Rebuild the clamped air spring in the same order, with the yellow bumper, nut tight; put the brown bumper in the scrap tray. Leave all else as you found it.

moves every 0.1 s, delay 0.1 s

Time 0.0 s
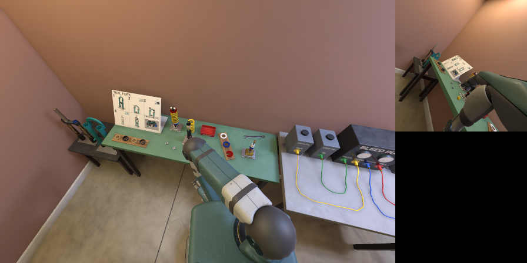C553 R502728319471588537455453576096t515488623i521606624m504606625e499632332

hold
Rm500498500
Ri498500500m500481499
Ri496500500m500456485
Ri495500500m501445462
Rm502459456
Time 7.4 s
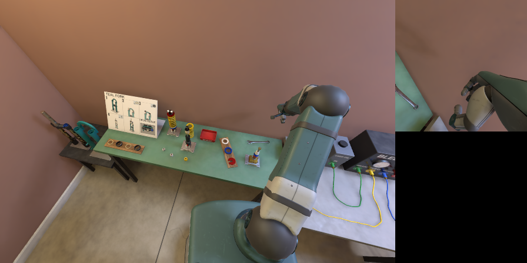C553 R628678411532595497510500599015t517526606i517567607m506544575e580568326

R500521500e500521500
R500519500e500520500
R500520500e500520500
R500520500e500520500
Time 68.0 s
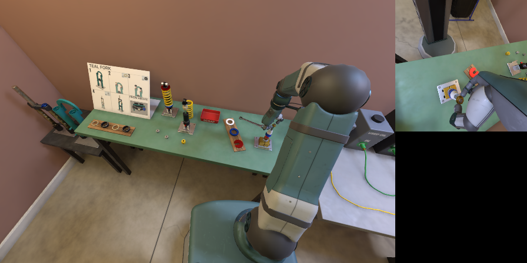C553 R600655380560580505420560493011t517528607i518563607m506545563e565548314

R502500502500556500500m500499506
R502500501500557500500t500501499m500500506
R503500500500558500500m500500506
R503500500501558500500m500499505
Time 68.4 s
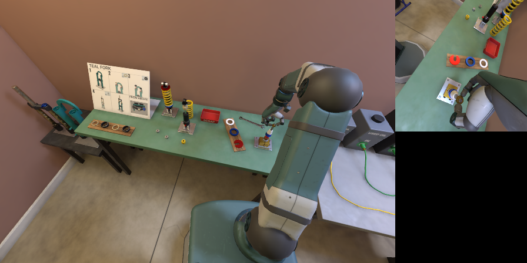C553 R600655378544580459442560554011t517529607i518564607m506544569e568551317

R503500500501558500500m500499504
R503500499500558500500
R503500498500558500500
R502500498500558500500
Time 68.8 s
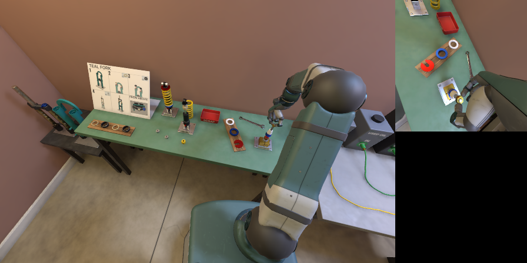C553 R599655377497580440504560580010t517529606i518564607m506543573e571552316

R501499498500558500500m500500501
R501500498500557500500
R500500497500557500500
R500500497501556500500
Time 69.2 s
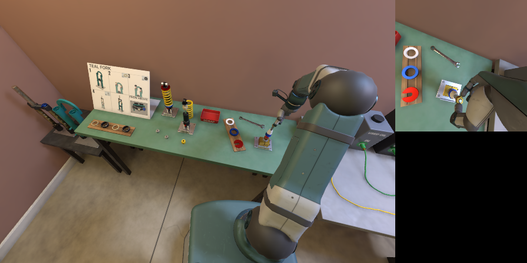C553 R598655377452580463563560549010t517529606i518564607m506543574e572549312

R499500497500555500500
R499500498500555500500
R498500498500555500500
R498499498500554500500
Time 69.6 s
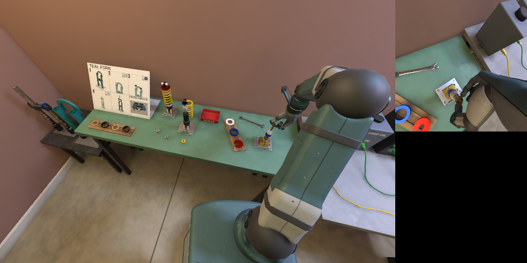C553 R597655378441580510579560487010t517529606i518564607m506543574e570545308

R497500499500552500500
R497500500500552500500
R498500500500552500500
R498500500500551500500
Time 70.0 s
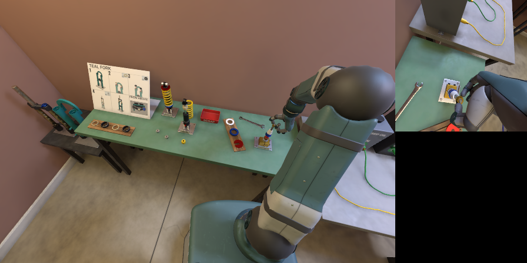C553 R597655379465580549546560435010t517529606i518564607m506543574e567543306

R497500500500549500500
R498500501500543500500
R499500501500533500500
R500500500500519500500
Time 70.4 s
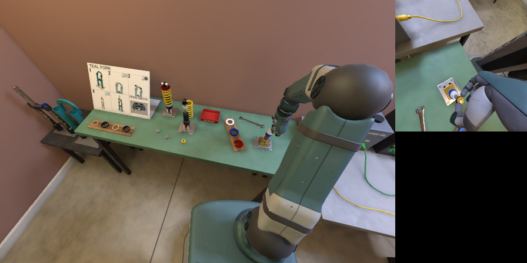C553 R598655380504579561495561421010t517529606i518564607m506543574e564543307

hold
R500500500
hold
Rt500505500i500495500
hold
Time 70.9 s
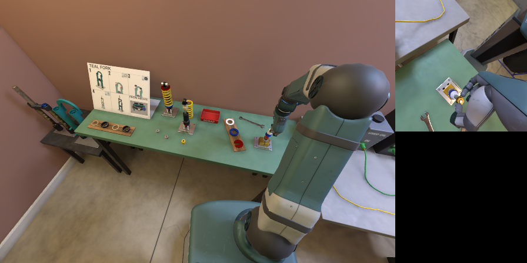C553 R598655380510579560487561422010t517529606i518564607m506543574e564543307

hold
Rt500498500i500499500
Rt501501498i501497498m500501499
Rt501505497i501494497m500500497
Rt501507497i502492496m500500497
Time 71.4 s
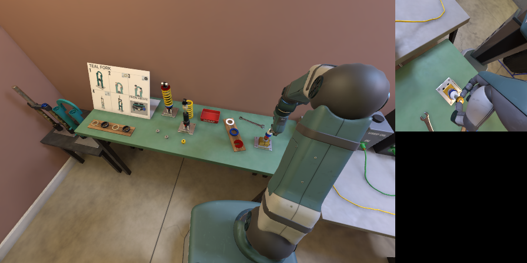C553 R598655380510579560487561422005t518532606i518560607m507544573e564543307

Ri501493497m500500497
R500500500499498500500t501508496i501492497m500500497
R501500500499488500500m500500497
R501500500500475500500t501509496m500500497
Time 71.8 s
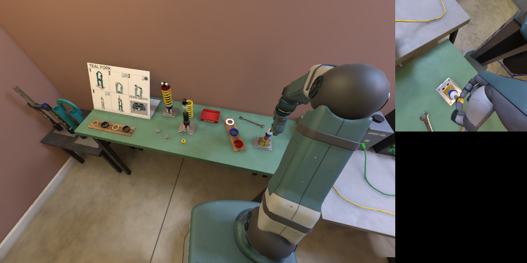C553 R598655380505580560493560420004t518533606i518559606m507543569e565543307

R502501500500462500500m500500497
R503501500500453500500t500508496i501494498m500500497
R503501501500450500500t499509495m500500497
R502501501500449500500m500500497
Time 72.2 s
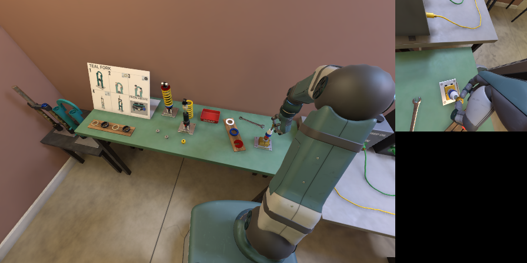C553 R598655379469580551542560432003t519533607i518558607m507543565e567543306

R502501501500447500500m500501498
R501501501500447500500t499508495
R501501502500447500500
R501501502500446500500
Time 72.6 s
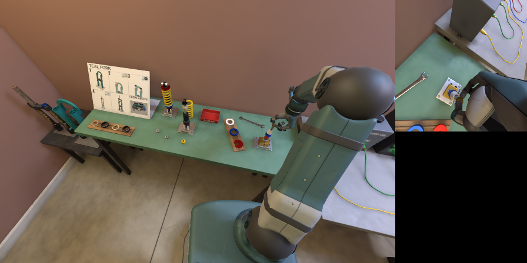C553 R597655378441580514578560481004t519533607i518558607m507544563e570546308

R500501502500445500500
R500501502500445500500
R499501501500444500500
R499501501500443500500
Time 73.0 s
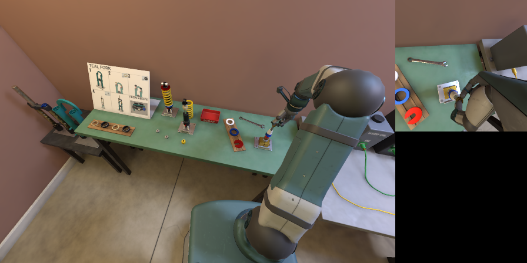C553 R598655378450580466566560545004t519533607i518559607m507544563e572549312

R498501501500443500500
R498501501500443500500
R497501501500442500500
R497501500500442500500
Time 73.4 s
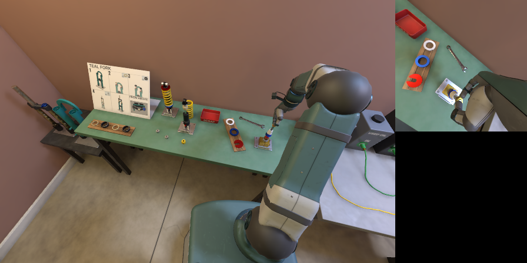C553 R599655378493580440510560579003t519533606i518559607m507544563e571552316

R497501499500441500500
R497501498500441500500
R497501498500442500500
R498501497499442500500
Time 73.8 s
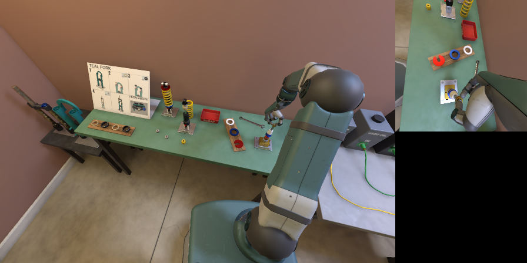C553 R600655379541580456446560559003t519534606i518559606m507544563e567551316

R498501497499443500500
R499501496500444500500
R500501496500444500500
R500501496499445500500
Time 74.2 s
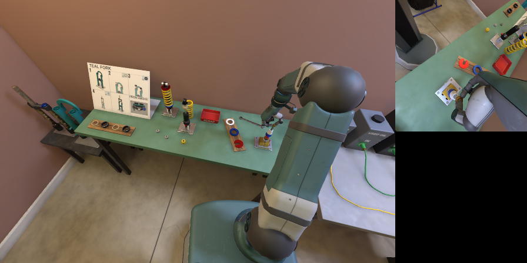C553 R599655380560580502420560498003t518534606i518559606m507544563e565547313

R501501496499446500500
R502501497500447500500
R502501497500455500500
R502501498500466500500
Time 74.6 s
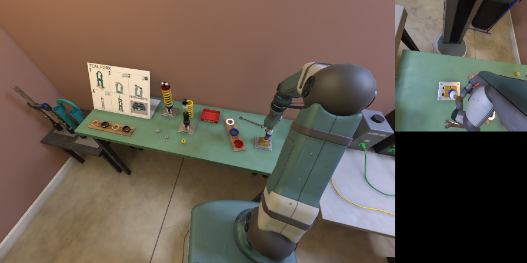C553 R599655380543580543443561444003t518534606i518559606m507544563e564544309

R502501499500481500500
hold
hold
R501500500500500500500
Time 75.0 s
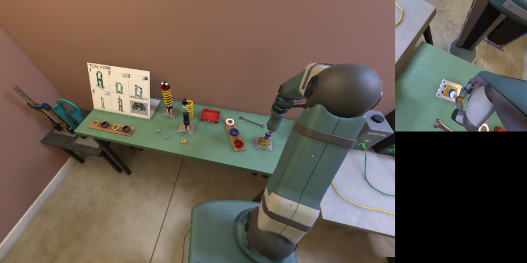C553 R598655380535580549454561435003t518534606i518559606m507544563e564544308

hold
hold
Rt500508495i501494499m500501499
R500500500500500500500
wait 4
R501501501t500504497i500497499
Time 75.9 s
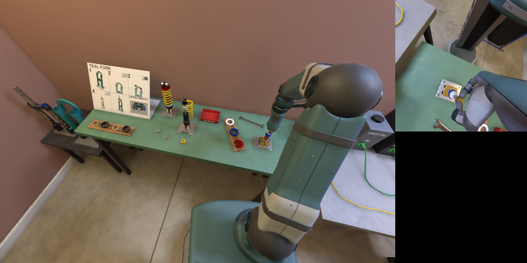C553 R598654380535580549454560435004t518533607i518559607m507545562e563544308

R502501501500503500500t500499500i500500501
R501501502500514500500t500497500i500502500
R501501502500527500500t500495500i499504500
R501501503500540500500
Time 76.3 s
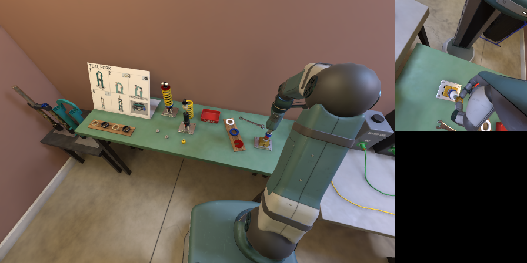C553 R599655380544580541442560445008t518531606i518561607m507545562e563544309

R500501503500549500500t500498500
R500500503500553500500i500501500
R501500503500554500500
R502500502500556500500m500499505
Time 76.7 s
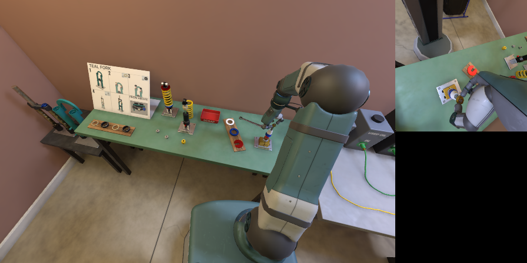C553 R600655380560580499420560501011t518529606i518563607m507545562e565548314

R502501502500556500500i500501501m500499506
R502500502500557500500m500500506
R503500501500558500500m500499505
R503500500501558500500t500501500m500499505
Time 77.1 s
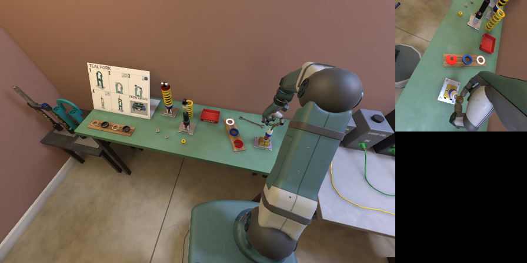C553 R600655378539580454448560561011t518529606i518564608m507544569e568551317

R503500499500558500500
R503499499500558500500m500500503
R503500498500558500500
R502500498501558500500
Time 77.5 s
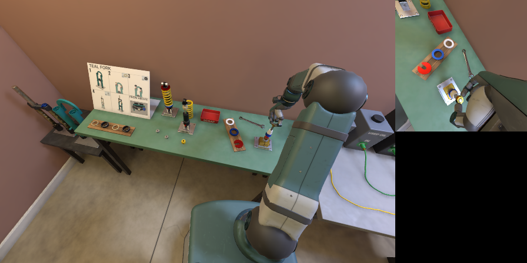C553 R599655377490580440513560579010t518529606i518564608m507543574e571552316

R501500497501558500500
R501500497500557500500
R500500498500557500500
R500500498500557500500
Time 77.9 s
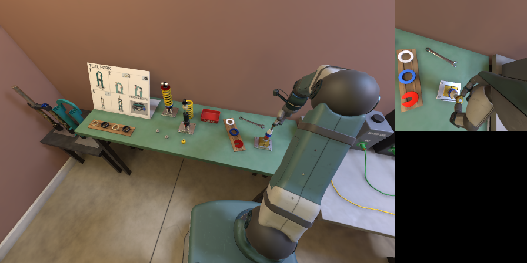C553 R598655377449580468568560542010t518529606i518564608m507543574e571549312

R499500497500556500500
R499499497500554500500
R498500498500554500500
R498500499500553500500
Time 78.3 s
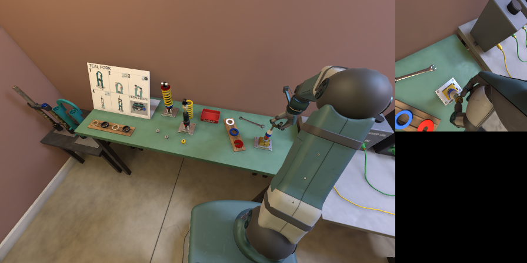C553 R597655378442580516577560478010t518529606i518564608m507543574e569545308

R498500499500552500500
R498500499500552500500
R497500500500552500500
R497500501500552500500
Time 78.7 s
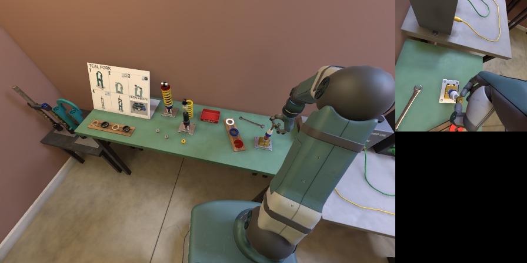C553 R597655379470580553540560431010t518529606i518564608m507543574e566543306

R497500500500550500500
R498500500500542500500
R499500501500533500500
R500500501499519500500
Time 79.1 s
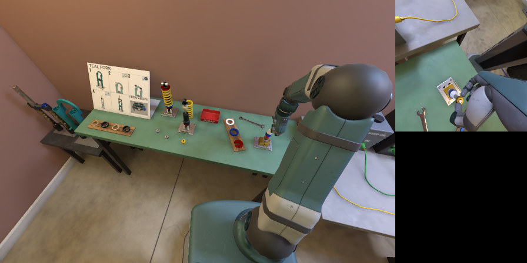C553 R598655380507579560491561421010t518529606i518564608m507543574e564543306

hold
R500500500500501500500
hold
hold
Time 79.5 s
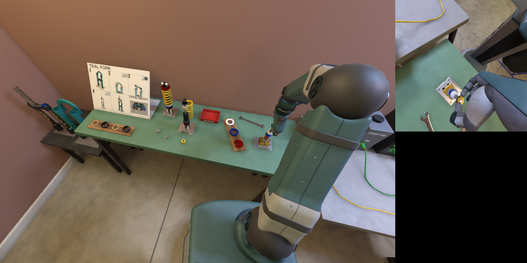C553 R598655380510580559486560421010t518529606i518564608m507543574e564543307

Rt500505500i501495500
hold
Ri500495500
Rt500498499i500499499
Rt500501498i500496498m500500499
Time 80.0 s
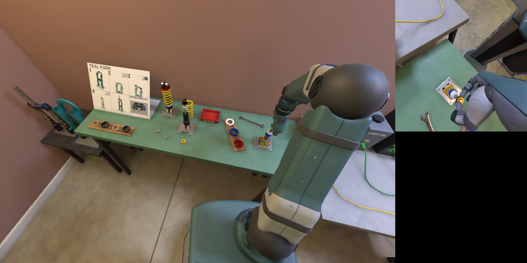C553 R598655380510580559486560421005t518532606i518561608m507543574e564543307

Rt500505497i501493496m500500497
Rt500507497i501492496
Rt501507497m500500497
R500500500500497500500t501508497i501492497m500500497
R501500500500487500500t501508496m500500497
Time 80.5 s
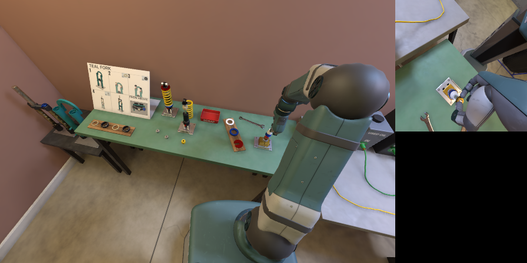C553 R598655380509580560488560421004t518533606i518559606m507544570e564543307

R501500500500475500500m500500497
R502501500500462500500m500500497
R502501501500453500500
R503501501500449500500i501494498m500500497
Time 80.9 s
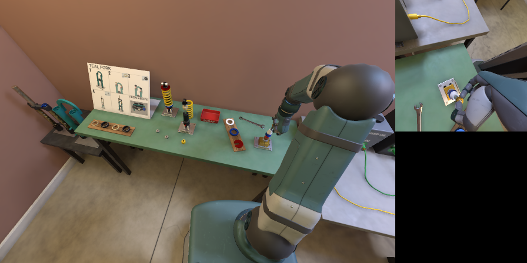C553 R597655379479580556529560426004t519533607i518558607m507544566e566543306

R503501501500449500500
R502501502500448500500
R502501502500447500500m500501498
R501501502500446500500
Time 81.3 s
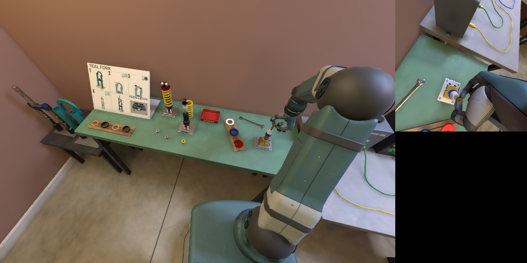C553 R597655379445580525573560467004t519533607i518558607m507544564e569545308

R501501502500447500500
R500501502500446500500
R500501502500445500500
R499501502500444500500
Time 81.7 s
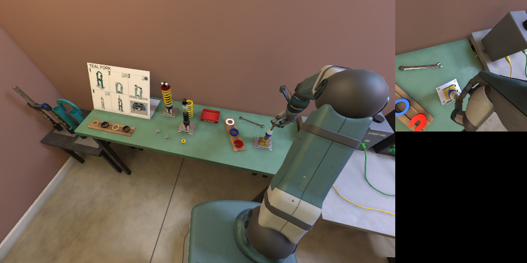C553 R598655378444580477574560530004t519533607i518558607m507545563e571548311

R498501502500443500500
R498501502500442500500t499509494
R498501501500443500500
R497501501500442500500
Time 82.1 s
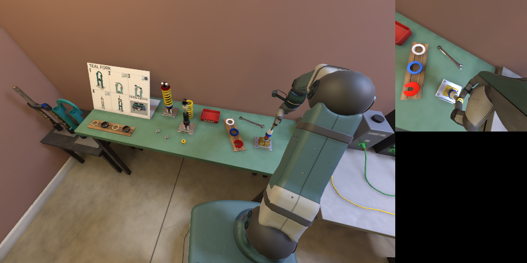C553 R599654378480580443527560575004t519533607i518559607m507545563e571551315

R497501500500441500500
R497501499500442500500
R497501499500442500500
R498501498500442500500
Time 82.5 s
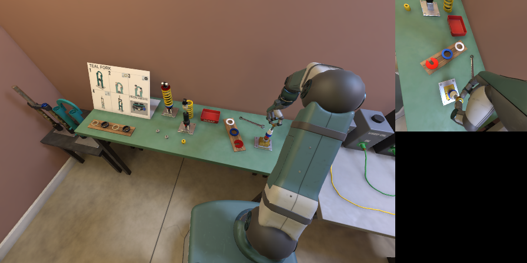C553 R599654378531580449460560569004t519533607i518559607m507545563e568551316

R498501498499442500500
R499501497499442500500
R499501497500443500500
R500501497500444500500
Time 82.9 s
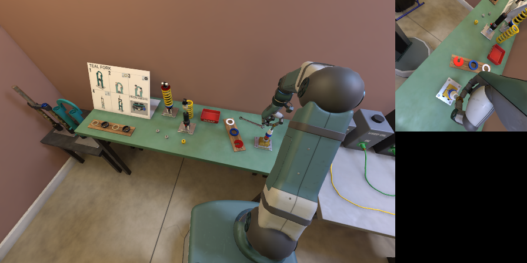C553 R600654379559580489422560515004t519533606i518559606m507545563e565548314

R500501497499445500500
R501501497499446500500
R501501497500447500500
R502501498500455500500
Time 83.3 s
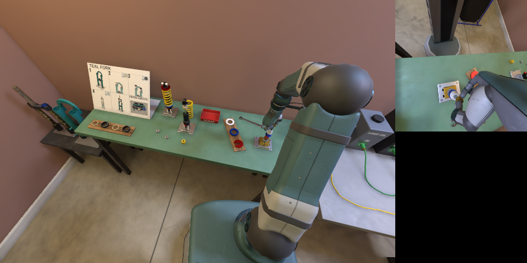C553 R599654380549580536435560453004t519533606i518559606m507545563e564545310

R502501499500466500500t499509494i501494499
R501501500500481500500
hold
hold
